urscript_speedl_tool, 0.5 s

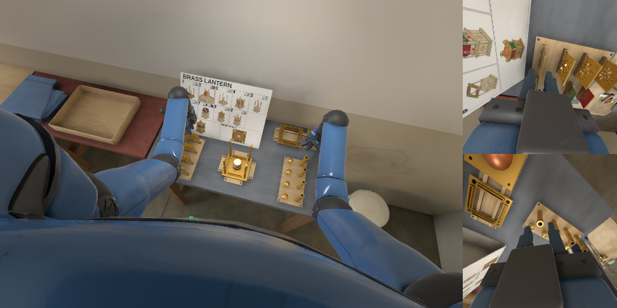R 347 797 409, 0 100 0, 50 0 -86, 34. L -197 826 542, 0 100 0, -26 0 -97, 22. Base. Camera 940, 0 89 45, 100 0 0

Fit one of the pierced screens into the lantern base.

speedl(in_tool([0.000, 0.000, 0.000, 0.00, 0.00, 0.00]), a=5) # right
rq_move(164) # right
speedl(in_tool([0.001, 0.004, 0.018, 0.00, 0.00, 0.00]), a=5) # left
rq_move(196) # left
set_base([0.000, 0.000, 0.000])
